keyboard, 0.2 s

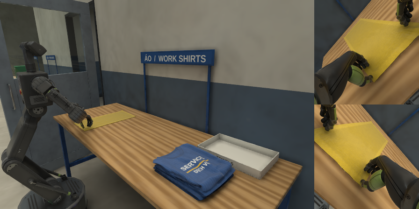R -620 583 1507, 0 100 0, 58 -1 82, 30, tips 15 24 124, 21 69 125, 4 70 126, -12 70 122, -27 72 109. L -764 584 1678, 0 100 0, -90 0 -43, 31, tips 15 -24 125, 21 -70 125, 4 -70 125, -13 -70 122, -27 -72 109. Base. Camera 619, -1 26 96, 100 3 0

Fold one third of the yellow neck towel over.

R> d1 r1 s1 L> x1
